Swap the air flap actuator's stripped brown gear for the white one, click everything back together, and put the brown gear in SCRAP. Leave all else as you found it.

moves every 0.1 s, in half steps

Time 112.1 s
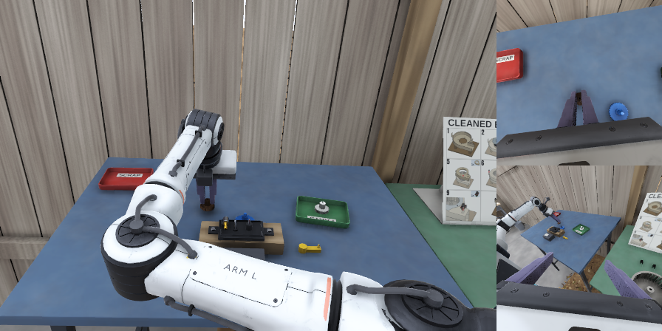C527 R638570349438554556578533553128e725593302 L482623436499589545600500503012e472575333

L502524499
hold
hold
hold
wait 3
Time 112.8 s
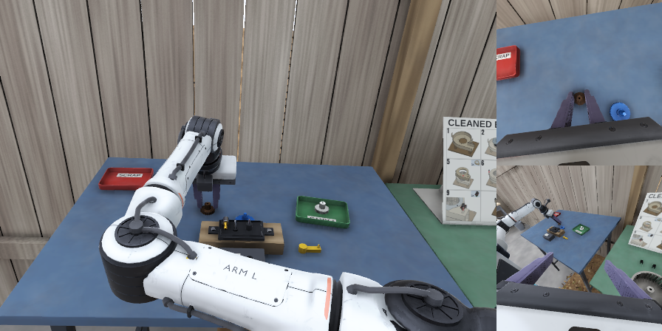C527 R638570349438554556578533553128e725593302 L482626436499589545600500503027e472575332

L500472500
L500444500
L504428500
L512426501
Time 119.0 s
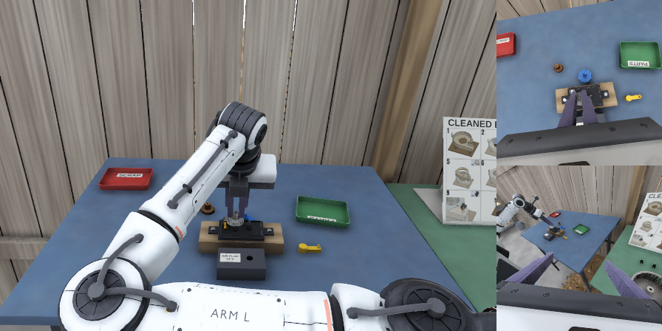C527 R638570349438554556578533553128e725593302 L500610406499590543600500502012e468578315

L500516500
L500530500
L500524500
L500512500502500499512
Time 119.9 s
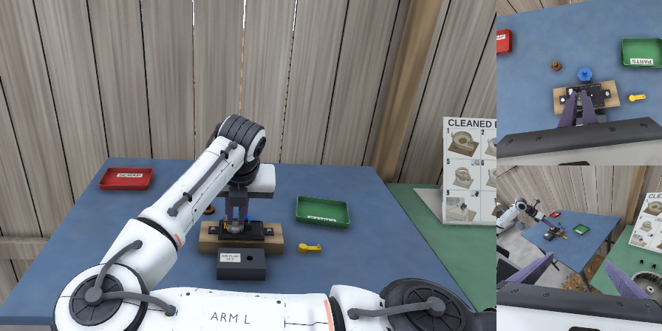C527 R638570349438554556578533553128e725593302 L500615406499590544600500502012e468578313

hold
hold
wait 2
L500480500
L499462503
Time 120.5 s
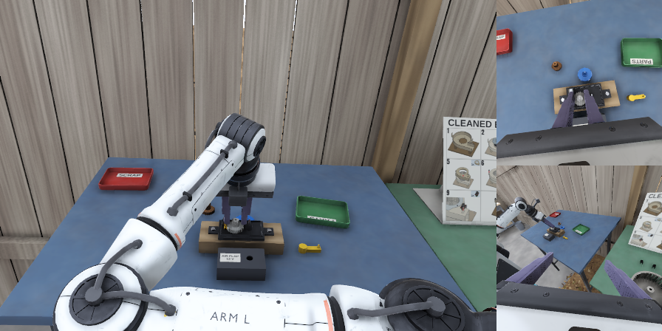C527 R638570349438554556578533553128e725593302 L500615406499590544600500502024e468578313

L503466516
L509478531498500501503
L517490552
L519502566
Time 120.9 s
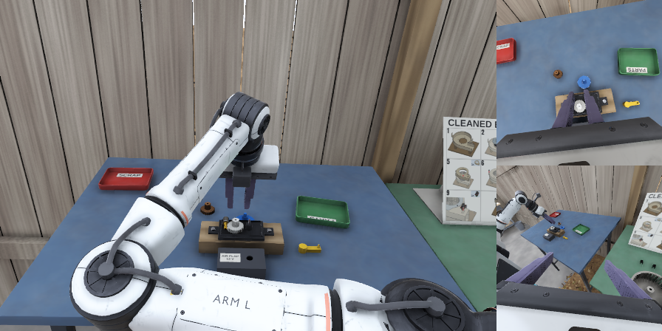C527 R638570349438554556578533553128e725593302 L502608413499590543600500502024e470576323

L518518569
L517532561500500500500
L510544538
L504546518
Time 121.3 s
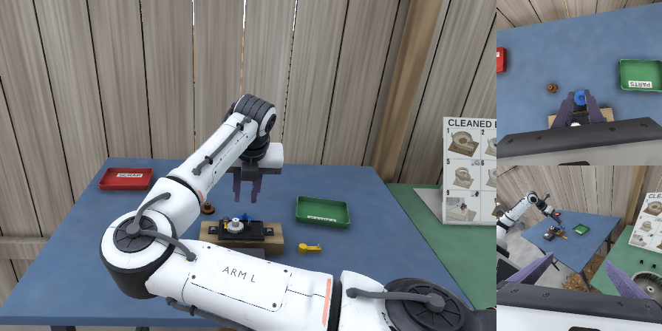C527 R638570350438554556578533553128e725593302 L505615425499591542600500502027e472575333

L502530504
L500510500
hold
hold
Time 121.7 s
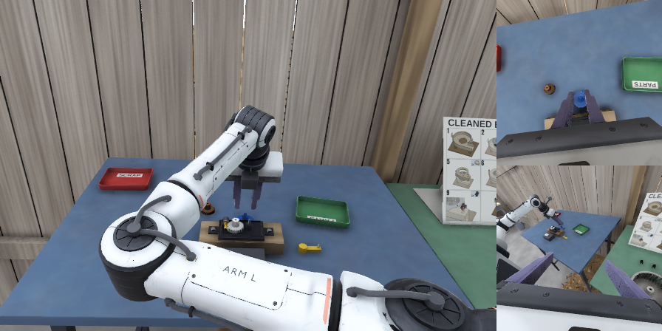C527 R638570349438554556578533553128e725593302 L505619426499590543600500502027e472575332

L500518500
L500536500500500500493
L500534500
L502518499
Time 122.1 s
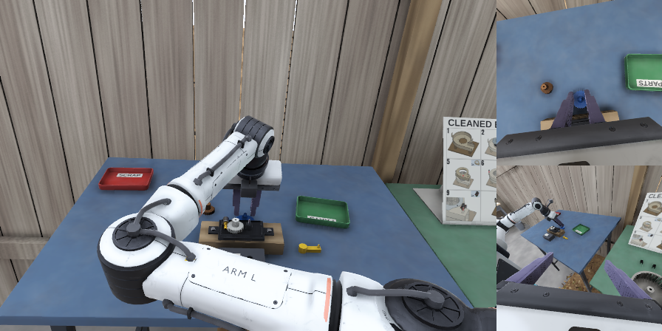C527 R638570349438554556578533553128e725593302 L505624426499590543600500502020e472575331

L502508499
hold
hold
L500500500500500500480
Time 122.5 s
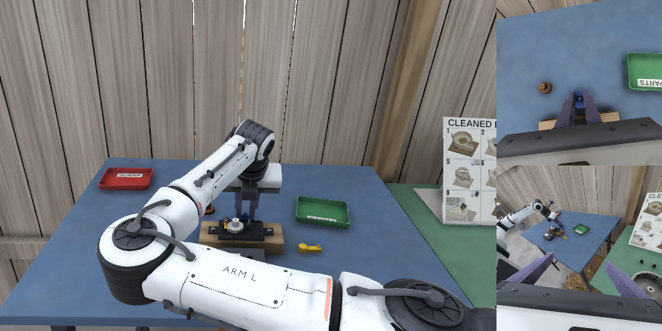C527 R638570349438554556578533553128e725593302 L505625426499590543600500502020e472575331

hold
hold
hold
L500494500
L500470500
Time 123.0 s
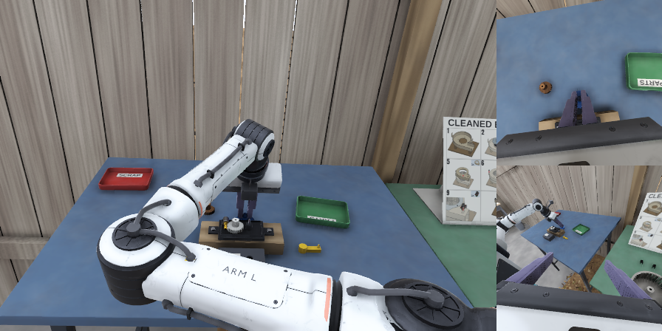C527 R638570349438554556578533553128e725593302 L505625426499590543600500502010e472575331

L500444500
L501426497
L501422493
L503438474
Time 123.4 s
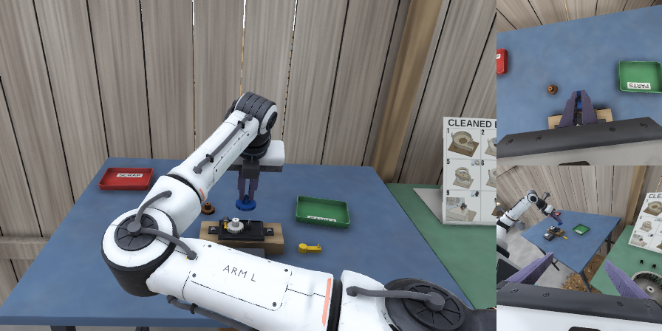C527 R638570349438554556578533553128e725593302 L505610425499590543600500502010e473575334

L506460453
L506480435e487508464
Re503496496 L505496428e486514453
L503510443497500499500
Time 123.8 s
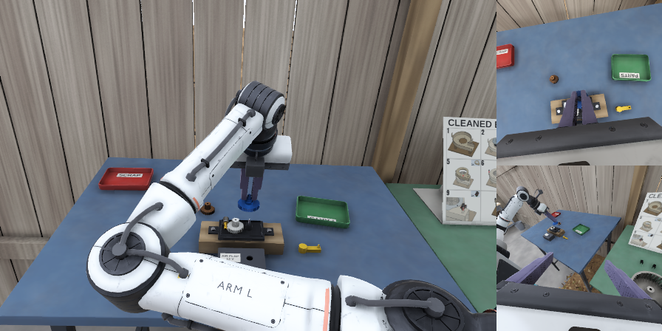C527 R638570349438554556578533553128e725592302 L507605412499590544600501502010e470576326

L503518465
L504516485
hold
L500500500
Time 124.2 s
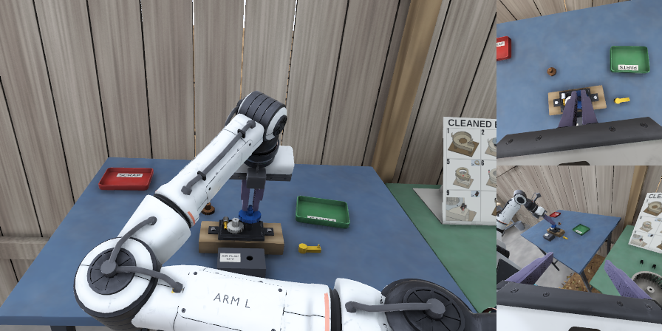C527 R638570349438554556578533553128e725592302 L507607408499591542600500502010e470577322

hold
L500500500
L500504500
L500508500
L500512500
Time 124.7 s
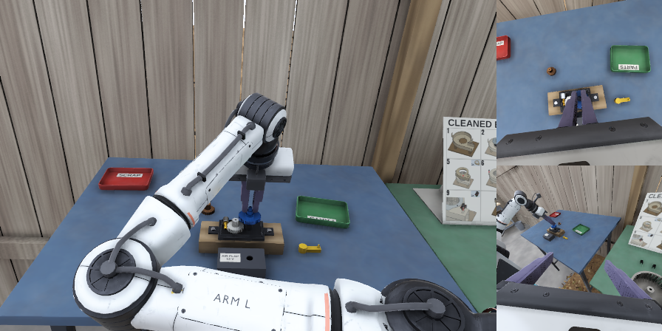C527 R638570349438554556578533553128e725592302 L507608408499591542600500502010e469577322

L500512500
hold
L500502500
hold
hold
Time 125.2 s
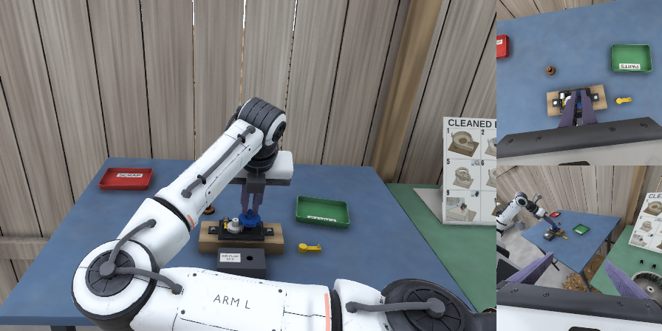C527 R638570349438554556578533553128e725592302 L507610408499591542600500502010e469577321

L500504500
L500510500
L500510500
L500508500500500500514
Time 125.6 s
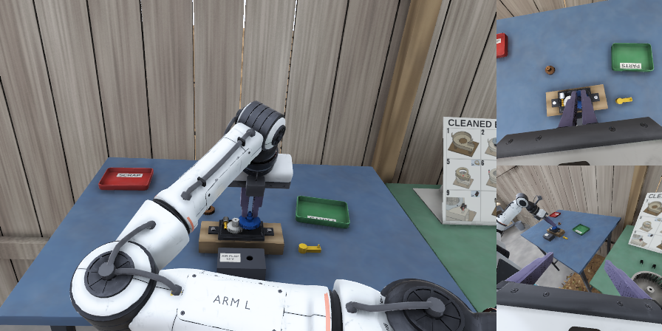C527 R638570349438554556578533553128e725592302 L507611408499591542600500502010e469577321

hold
L500502500
hold
hold
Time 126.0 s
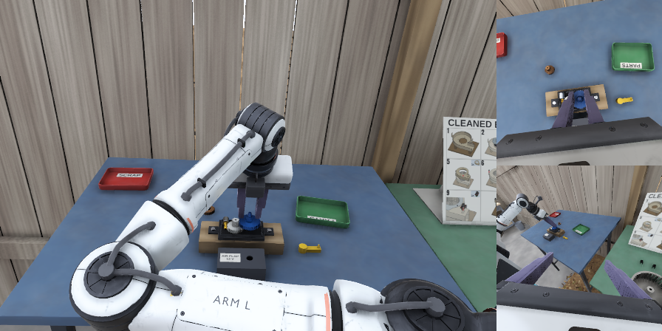C527 R638570349438554556578533553128e725592302 L507612408499591542600500502024e469577320

hold
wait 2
L500478500
L500460496
L497464481
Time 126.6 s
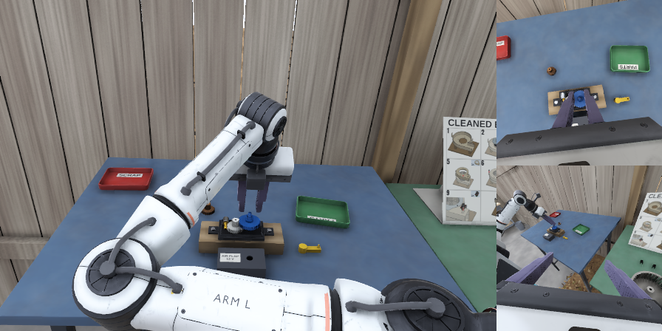C527 R638570350438554556578533553128e725592302 L507606407499591542600500502024e469577322

L492478466500500500540
L488492444500500500540
L486506427500500500540e494522434
L486530427500500500540
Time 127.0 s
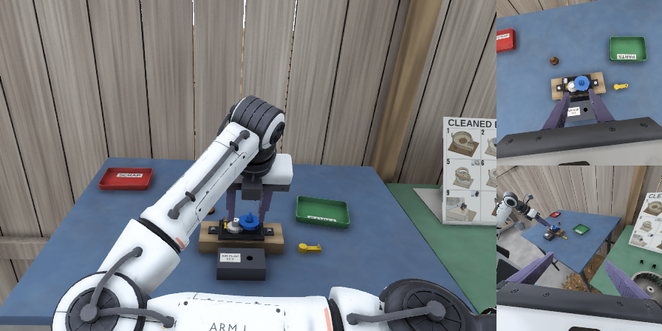C527 R638570349438554556578533553128e725592302 L505606394499590543600500502058e468579312

L491552440500500500540
L495558462498500501540
L497552484497500499540
L498532496499500498533
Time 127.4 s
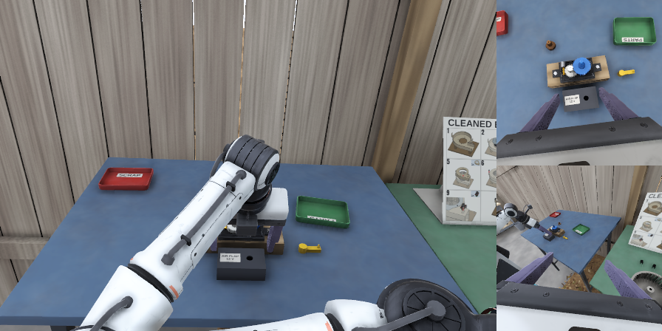C527 R638570349438554556578533553128e725592302 L504617387499591542600500502098e469582298

L500512500500500500500
hold
hold
L500498500
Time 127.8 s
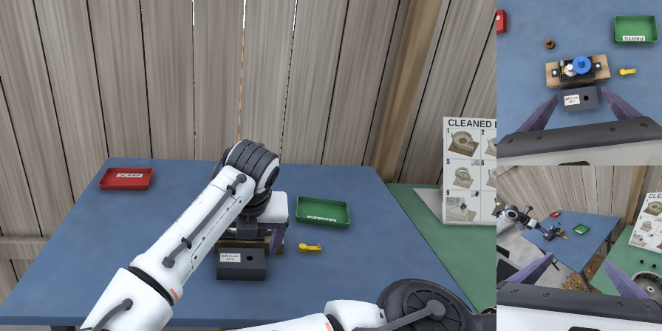C527 R638570349438554556578533553128e725592302 L504618387499591542600500502110e469582297

hold
hold
hold
L498528501e502508490
L498554501500500500493e504508480
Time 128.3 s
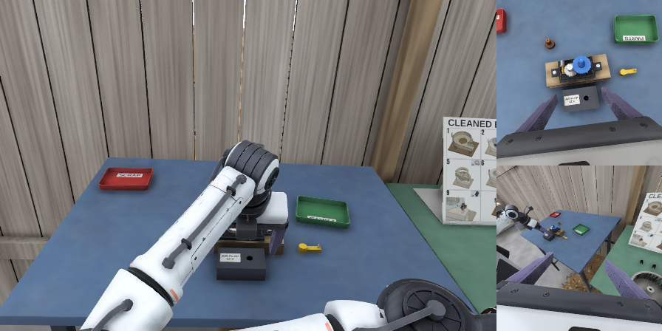C527 R638570349438554556578533553128e725592302 L503620387499591542600500502110e469583296

L500546500e503502483
L502526499e502500495
L500512500
L500504500
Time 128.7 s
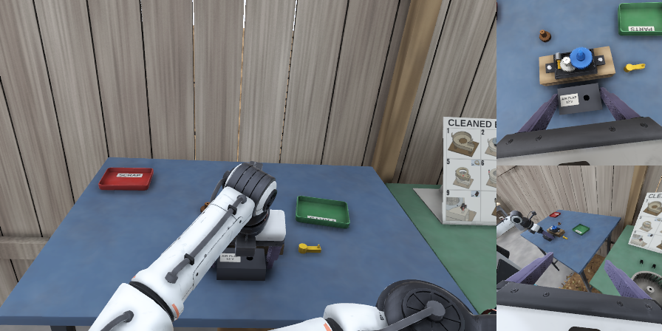C527 R638570350438554556578533553128e725592302 L503627387499591542600500502103e469584294

hold
L500500500500500500460
L500500500500500500460
L500500500500500500490
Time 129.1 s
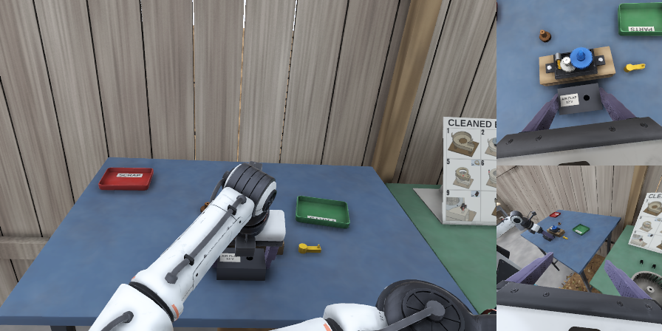C527 R638570349438554556578533553128e725592302 L503627387499591543600500502093e470583294

L500500500500500500490
L500496500500500500490
L500472500
L500442500
L500420500
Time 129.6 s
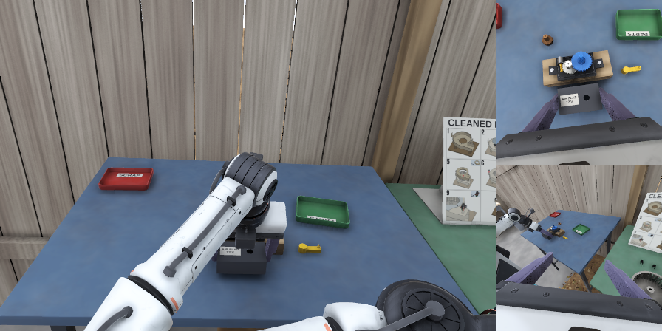C527 R638570349438554556578533553128e725592302 L503621387499590543600500502093e469583296

L499412503e495498549
L501422515e495492558
L500442531e498486563
L498468555
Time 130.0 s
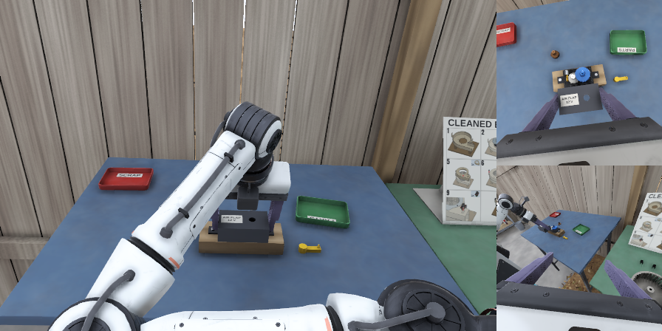C527 R638570349438554556578533553128e725592302 L503604390499591542600500502093e468581307

L499490570
L500508572
L500518563
L498532541
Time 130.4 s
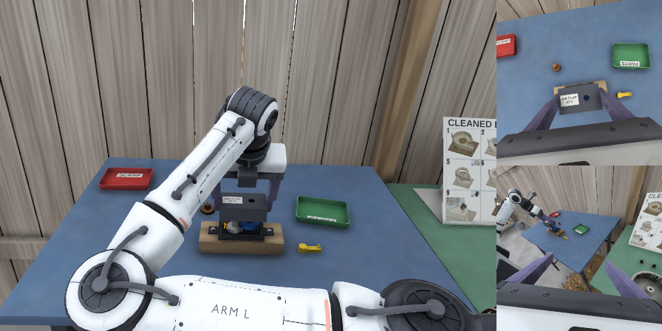C527 R638570349438554556578533553128e725592302 L503605405499591542600500502093e469577319

L498542519
L500530504
hold
hold
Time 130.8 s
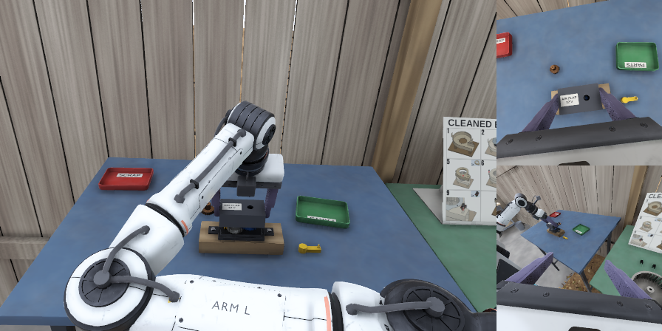C527 R638570349438554556578533553128e725592302 L503611407499590543600500502093e469577318

hold
L500506500
L500514500
L500520500
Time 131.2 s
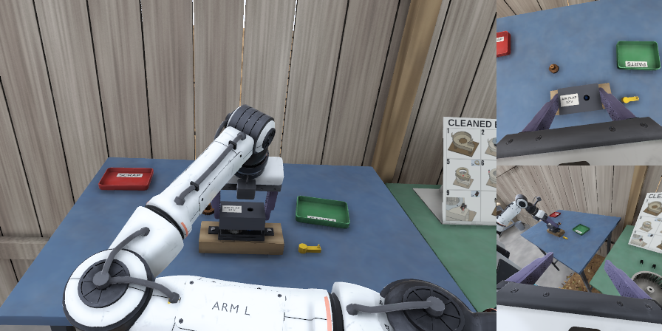C527 R638570349438554556578533553128e725592302 L503613407499591542600500502093e469577317

L500522500
L500518500
L500514500
hold
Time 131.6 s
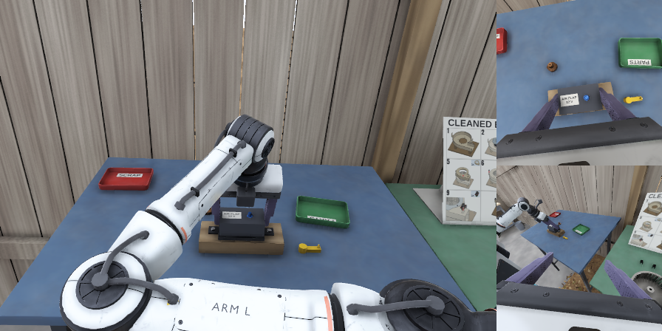C527 R638570349438554556578533553128e725592302 L503617407499591542600500502093e469577316

hold
hold
L500506500
L500512500
L500514500
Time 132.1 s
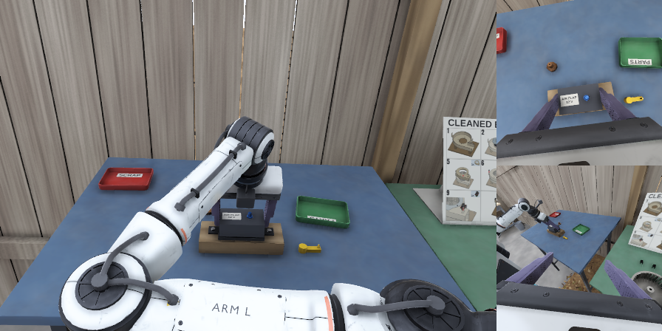C527 R638570349438554556578533553128e725592302 L503617407499590543600500502093e468577315

L500520500
L500526500
L500530500
hold
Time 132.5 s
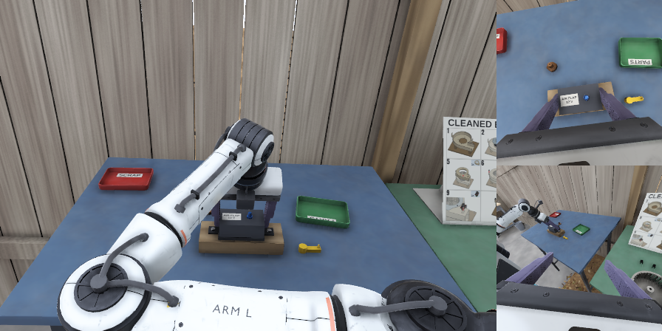C527 R638570349438554556578533554128e725592302 L503617407499590544600500502093e468577315

L500532500496500500500
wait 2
L500522500
L499514498
L500504500
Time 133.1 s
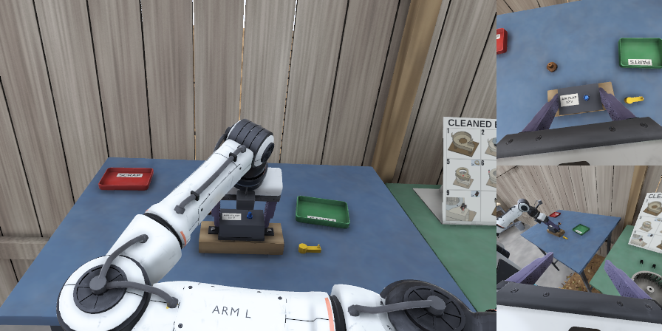C527 R638570349438554556578533553128e725592302 L503617407499590544600500502093e468577315

L500498500
L500496500
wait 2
L500496500497500499517
hold
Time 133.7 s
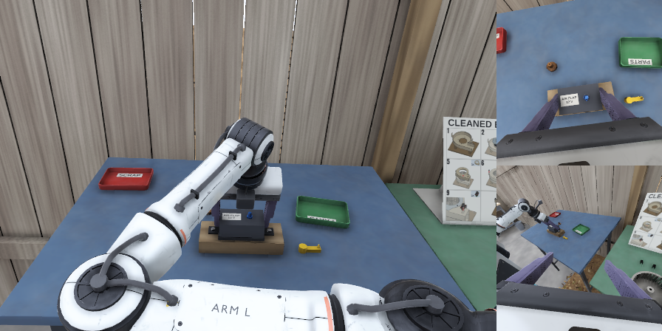C527 R638570350438554556578533553128e725592302 L503617407499590543600500502093e468577315

hold
hold
hold
hold
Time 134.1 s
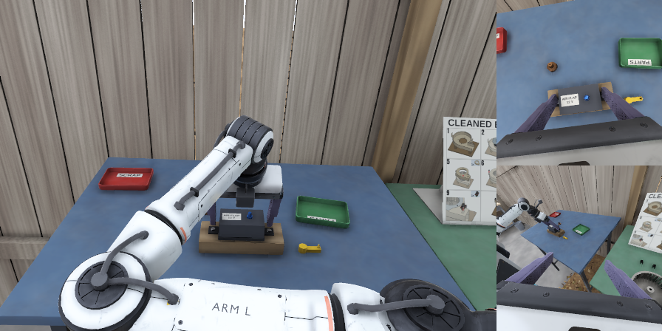C527 R638570349438554556578533553128e725592302 L503617407499591543600500502110e469577316

L500488500e504508507
L500462500
L506448499
L518450496
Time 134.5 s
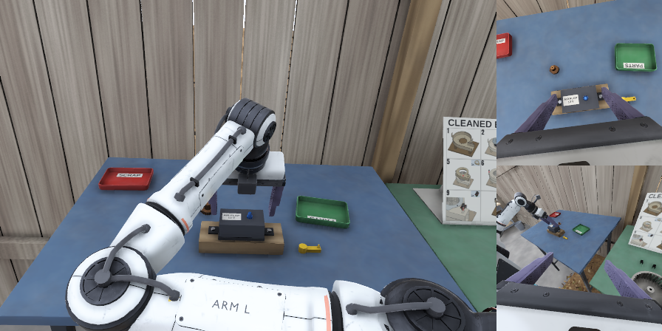C527 R638570349438554556578533553128e725592302 L504609407499591542600500502110e469577319

L538464495500500500460
L559484493500500500460
L578496491500500500460
L594500487
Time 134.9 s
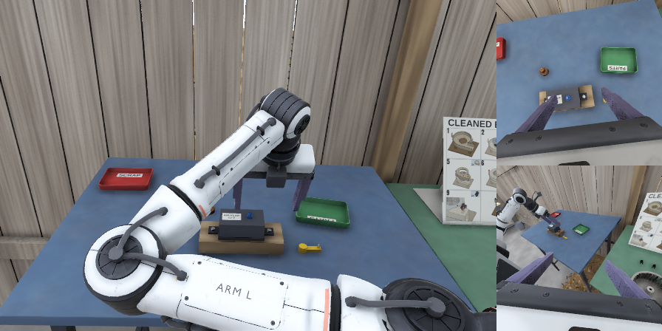C527 R638570349438554556578533553128e725592302 L518605406499590543600500503100e471576327

L598504487
L595510489500502500475
L580528490
L561554492
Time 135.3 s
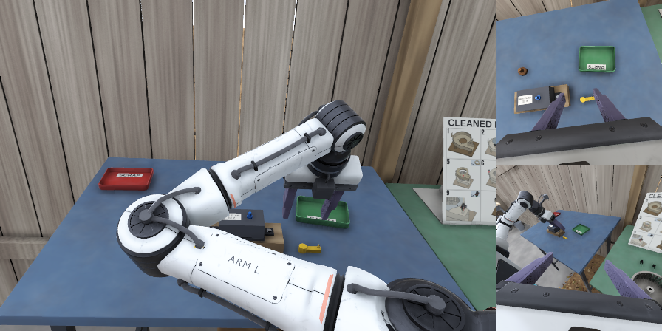C527 R638570349438554556578533553128e725592302 L537609403499590543600500502066e475574340

L538566495
L517564498
L504546500499500498500
L500520500
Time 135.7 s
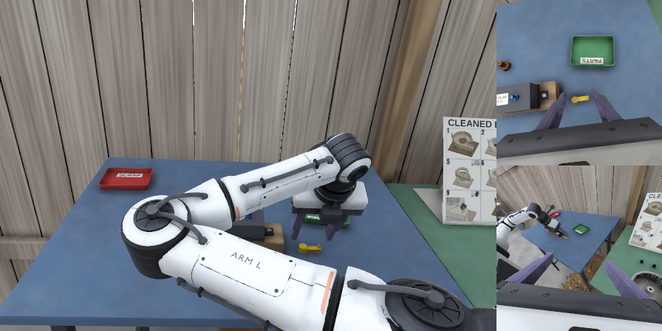C527 R638570349438554556578533553128e725592302 L541621403499591542600500502064e476575341

hold
hold
L499518498
L501536497500500500493
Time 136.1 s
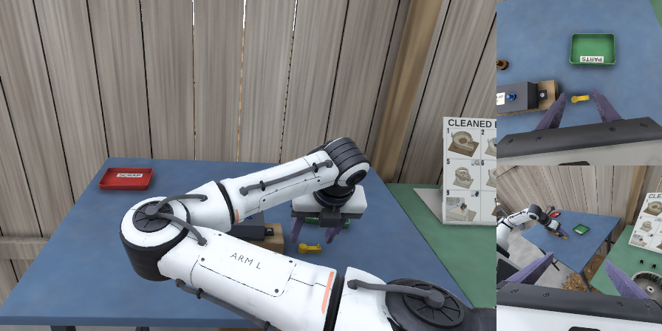C527 R638570349438554556578533553128e725592302 L541624402499591542600500502064e476575340

L502536499
L500524500
hold
L500502500
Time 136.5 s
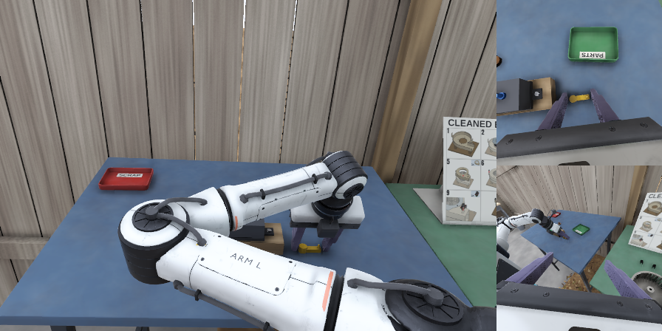C527 R638570349438554556578533553128e725592302 L541628402499591542600500502057e475575339

L500500500
L500500500500500500460
L500500500500500500460
L500500500500500500490
L500500500500500500490
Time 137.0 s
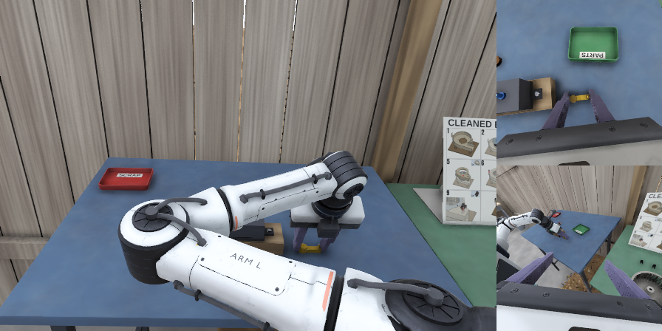C527 R638570349438554556578533553128e725592302 L541628402499591542600500502048e475575339

L500484500500500500490
L500454500
L500426500
L498408501
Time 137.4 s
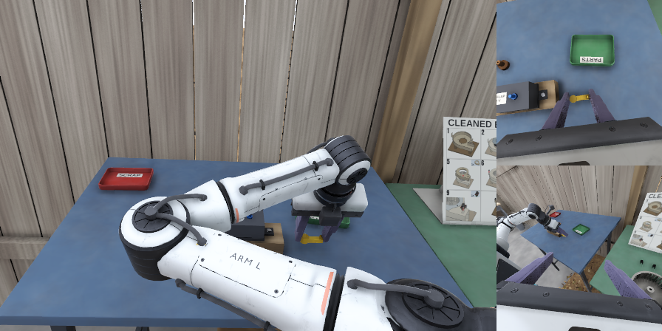C527 R638570349438554556578533553128e725592302 L541619402500590543600500502048e476575341

L488414503
L470434506
L446460509
L421484512
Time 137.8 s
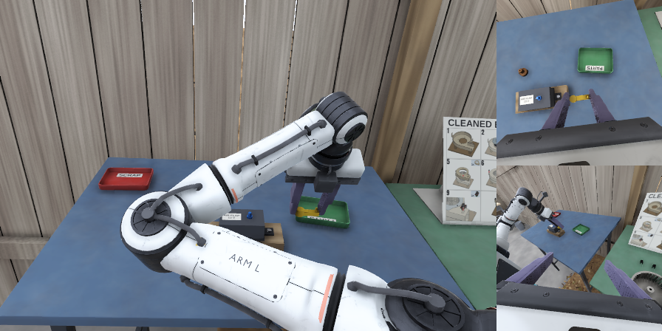C527 R638570349438554556578533553128e725592302 L535604404500591542600500502048e476574340

L406498513e472510438
L401500515e477514440
L418504514e483510452
L446514509e490504465
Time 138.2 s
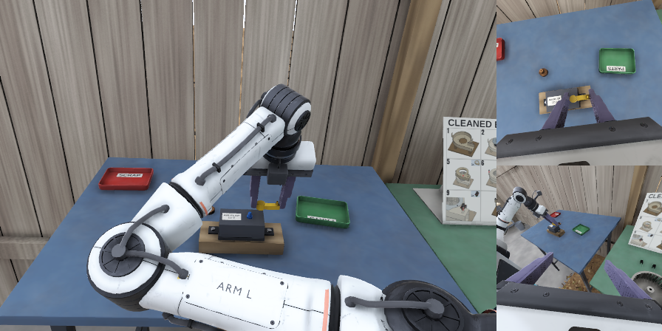C527 R638570349438554556578533553128e725592302 L515604407500591542600499502048e471576327

L473516504e494502478
L489508501e498502492
hold
hold
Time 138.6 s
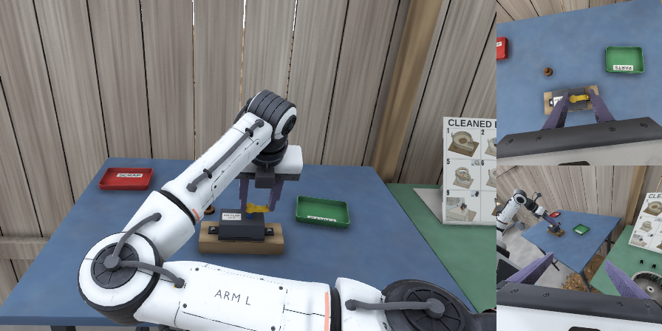C527 R638570349438554556578533553128e725592302 L511606407499591542600500502048e470576324

hold
L500504500
L500508500
L500510500
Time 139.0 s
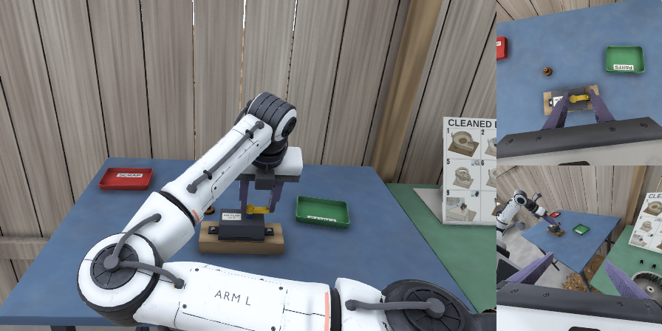C527 R638570349438554556578533553128e725592302 L511607407499591542600500502048e470577324

L500510500
L500508500
hold
hold
hold
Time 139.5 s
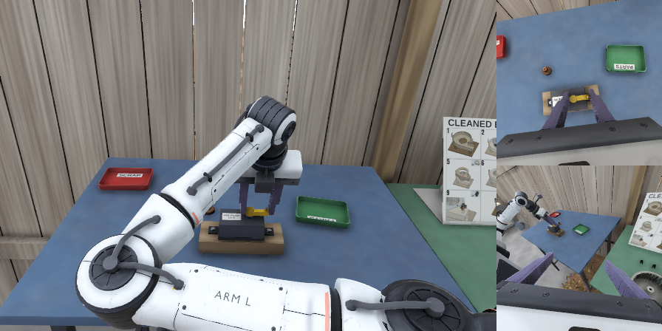C527 R638570349438554556578533553128e725592302 L511609407499591542600500502048e470577323

L500506500
L500512500
L500514500
L500518500
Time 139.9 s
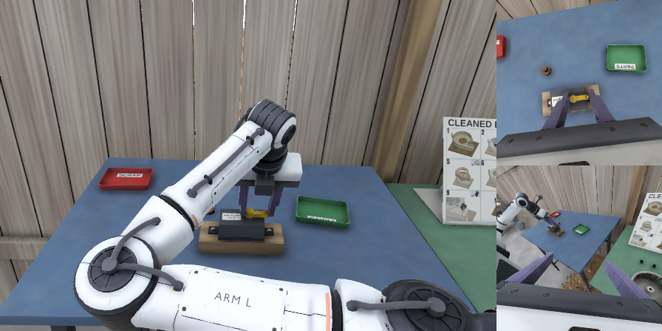C527 R638570349438554556578533553128e725592302 L511610407499590543600500502048e470577322

L500524500
L500528500
L498528501
hold
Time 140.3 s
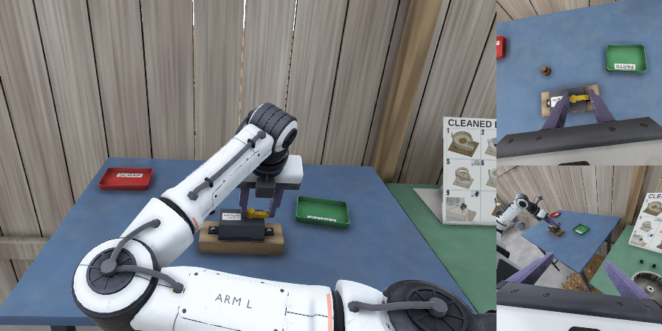C527 R638570349438554556578533554128e725592302 L511610407499590544600500502048e469576321

hold
L496516500
L496508500
L496500500496498500500
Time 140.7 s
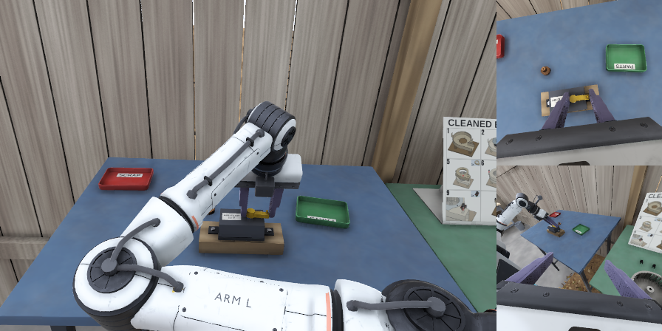C527 R638570349438554556578533553128e725592302 L511610407500590543600499502048e469577322

L497494499
L497492499
hold
hold
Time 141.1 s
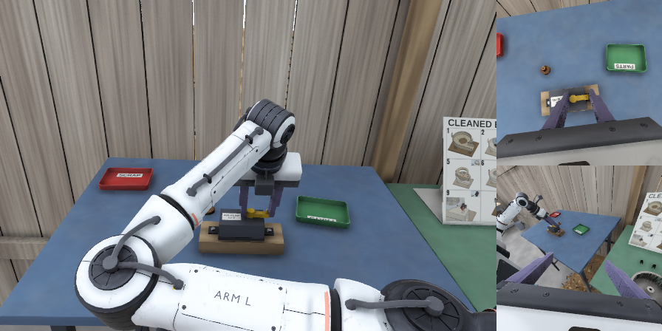C527 R638570350438555556578533553128e725592302 L511610407500591542600499502048e470576323

hold
L497492499501500502516
hold
hold
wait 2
